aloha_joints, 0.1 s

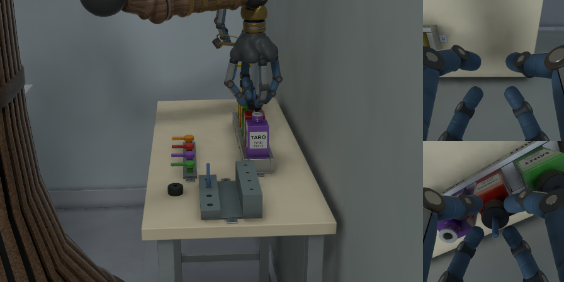R joints 11 21 -44 76 14 -91 15, 636 -43 169, 0 0 -100, 96 28 0, 44, tips 0 -32 179, 32 0 179, 0 31 179, -32 0 179. L joints 26 15 -10 90 3 -105 -61, 618 413 247, -1 0 -100, -70 71 0, 50, tips 0 35 178, 35 0 178, 0 -35 178, -35 1 178. Torso joints 713. Base. Camera 458 -1734 656, 3 94 -34, 100 -4 -1
[0.449, 0.256, -0.174, 1.574, 0.046, -1.829, -1.059, 0.25, 0.000, 0.035, 0.178, 0.035, 0.000, 0.178, 0.000, -0.035, 0.178, -0.035, 0.001, 0.178, 0.195, 0.369, -0.768, 1.324, 0.249, -1.587, 0.260, 0.23, 0.000, -0.032, 0.179, 0.032, 0.000, 0.179, 0.000, 0.031, 0.179, -0.032, 0.000, 0.179, 0.713, 0.000, 0.000, 0.000]

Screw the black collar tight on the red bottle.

[0.449, 0.256, -0.174, 1.575, 0.045, -1.831, -1.059, 0.26, 0.000, 0.035, 0.179, 0.036, 0.000, 0.178, 0.000, -0.035, 0.178, -0.035, 0.000, 0.178, 0.263, 0.398, -0.882, 1.324, 0.301, -1.578, -0.138, 0.23, 0.000, -0.033, 0.179, 0.031, 0.000, 0.179, 0.000, 0.032, 0.179, -0.032, 0.000, 0.179, 0.712, 0.000, 0.000, 0.000]
